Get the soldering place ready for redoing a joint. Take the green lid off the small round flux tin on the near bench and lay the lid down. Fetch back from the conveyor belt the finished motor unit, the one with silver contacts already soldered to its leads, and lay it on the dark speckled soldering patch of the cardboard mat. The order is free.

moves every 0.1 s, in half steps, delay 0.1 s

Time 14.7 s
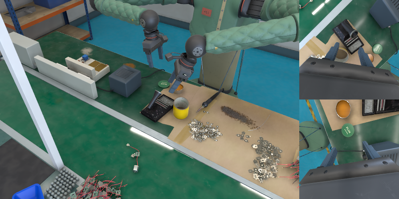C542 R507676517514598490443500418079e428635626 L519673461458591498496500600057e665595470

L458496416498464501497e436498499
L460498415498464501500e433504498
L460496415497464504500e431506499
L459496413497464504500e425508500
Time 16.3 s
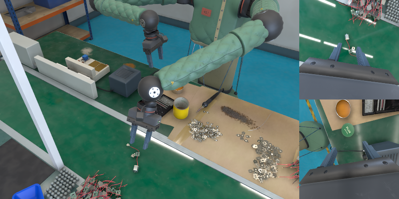C542 R507676518514598490443500418079e428635626 L486687391480589458410500543043e604613476

L485556456498472501500
L491540471497478499500
L496522484497486499500
L502508495
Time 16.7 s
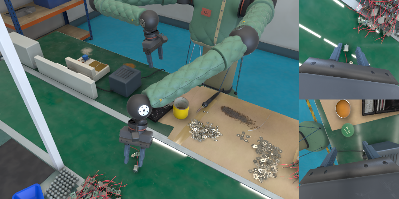C542 R507676517514598490443500418079e428635626 L482698382489589455403500525043e591625480

hold
hold
hold
hold
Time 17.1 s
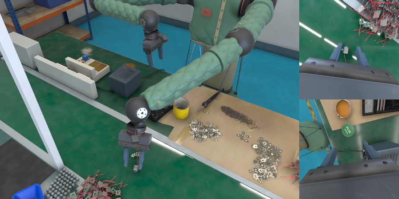C542 R507676518514598490443500418079e428635626 L482699382489588454403500524043e591625480

hold
L504496503
R506498499
hold
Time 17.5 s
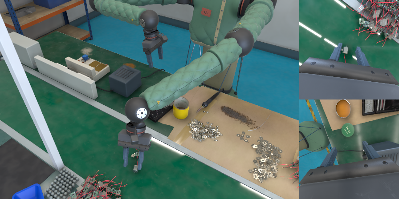C542 R507676517514598490443500418079e428635626 L482699382489588454403500524043e591625480

hold
hold
L506500503500496500500
L510506506500494500495
L513514507500492500500
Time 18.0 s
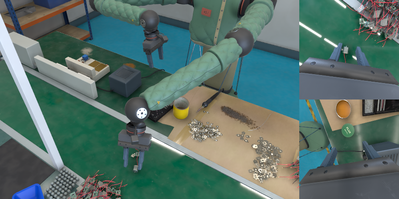C542 R507676517514598490443500418079e428635625 L482699382490588454402501522043e591626480

L515520506500490500492
L512522505
L506518503
L504508503499498503500
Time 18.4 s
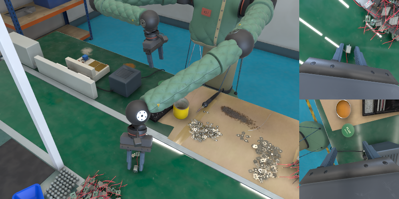C542 R507676517514598490443500418079e428635625 L484704383493588454402501517034e591628480

hold
R503496501 L505492502500500500500
L504494503500500500475
L504496503500500500500
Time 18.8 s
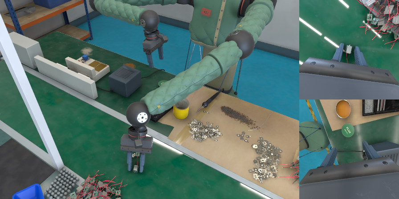C542 R507676517514598490443500418079e428635625 L484705383492588454401500516034e591628479

hold
hold
hold
hold
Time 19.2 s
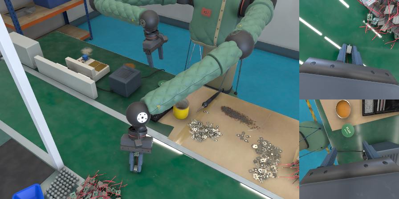C542 R507676517514598490443500418079e428635625 L484705383492588454401500517018e591628480

L504494503
L504486503
L504476503e474516514
L504462503e472506515
L502452504
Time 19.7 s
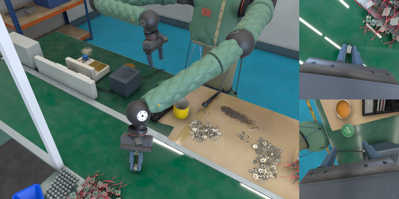C542 R507676517514598490443500418079e428635625 L484701382492588454401500517018e591624480

L504458503
L504472503
L504486503
hold
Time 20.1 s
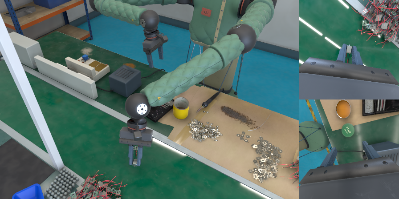C542 R507676517514598490443500418079e428635625 L484695383492588454401500517018e592621480

hold
hold
L515492507
L528486514500498500500
L554476523500494500500
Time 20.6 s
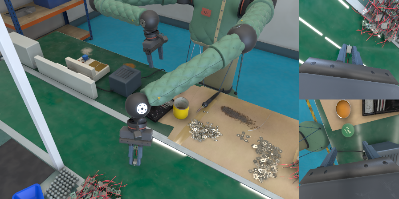C542 R507676517514598490443500418079e428635625 L486695383493588454401500516018e596618478

L572470536500492500500e573476471
L588466543500490500500
L596468550500490500500
L599470551502488499500e587462484
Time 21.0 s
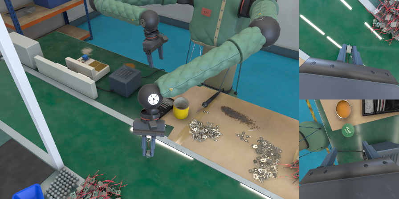C542 R507676517514598490443500418079e428635626 L501689391495588452401500510018e618606472

L599476551503488501500e589480483
L600480550502488499500e592498481
L603484551502486499500e590500485
L601490552502486499500e580492493
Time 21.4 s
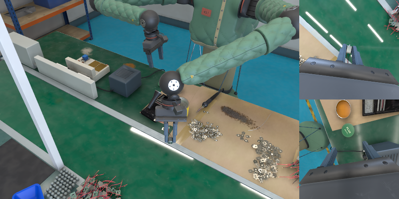C542 R508676517514598490443500418079e428635625 L525684404500588452400500500018e642600469

L602492553502486499500e579488498
L602494553502486499500e578490501
L601496552502486499500e582514496
L601500552502486499500e587534493
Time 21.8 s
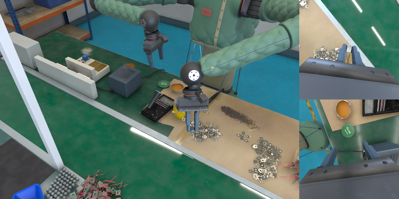C542 R508676517514598490443500418079e428635625 L544683413504588453400500492018e663597469

L603502551500486500500e586528499
L601500552500486500500e579512507
L602500553502486499500e576508511
L600506554502484499500e575512512
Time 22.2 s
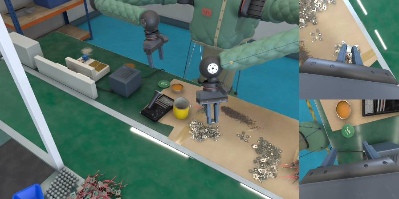C542 R508676517514598490443500418079e428635625 L566684424508588453402499482018e684599471

L598514554502484499500e576536509
L599524551501486497500e582558508
L598534549499488498500e575554512
L589544547500488500500e565540515
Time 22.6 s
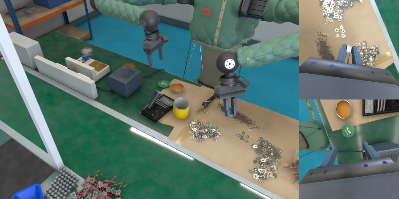C542 R508676517514598490443500418079e428635625 L587688435513588455404500472018e704608475

L579552544502488499500e552536512
L562550534502490499500e536540508
L544544526500492500500e529552503
L525536516e512544498
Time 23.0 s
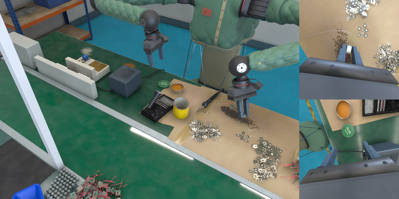C542 R508676517514598490443500418079e428635625 L602699443516588456406500465018e715617478

L511526508500498500518e494524494
L502510504
L499500503
hold
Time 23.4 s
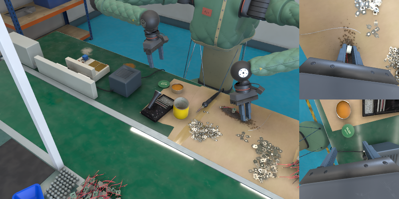C542 R508676517514598490443500418079e428635625 L604704444517588456407500463031e716619478

hold
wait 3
L498496501
hold
hold
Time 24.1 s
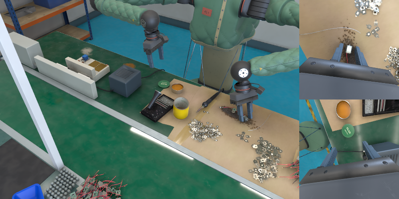C542 R508676517514598490443500418079e428635625 L604704444517588456407500463036e716619478

L499496503
hold
L499494503
L499488503
L499476503499500498504
L498456505
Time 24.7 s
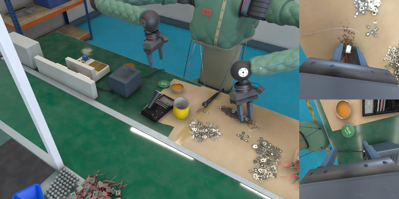C542 R508676517514598490443500418079e428635625 L604701444518588456407500463038e716619478

L498436508500500500515
L496420514e497474504
L493414517500500500504e497470504
L494418515e495472503
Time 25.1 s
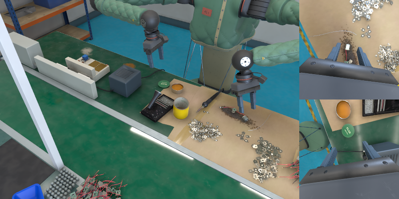C542 R508676517514598490443500418079e428635625 L603685447517588456407500464055e717614479

L497430511e494480501
L498448505e493484499
L499470503
L501484502
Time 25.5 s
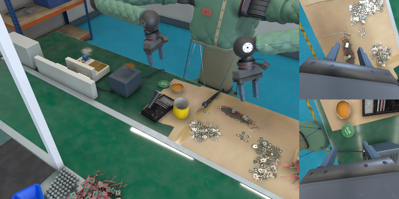C542 R508676517514598490443500418079e428635625 L603676447517588456407500463055e718610481

hold
hold
hold
hold
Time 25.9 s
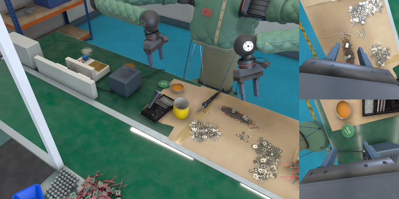C542 R508676517514598490443500418079e428635625 L603675447517588456407500463055e718610481

hold
hold
hold
hold
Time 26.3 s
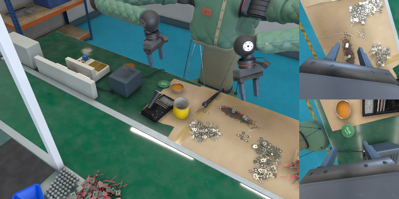C542 R508676517514598490443500418079e428635625 L603675448517588456407500463055e718610481

done
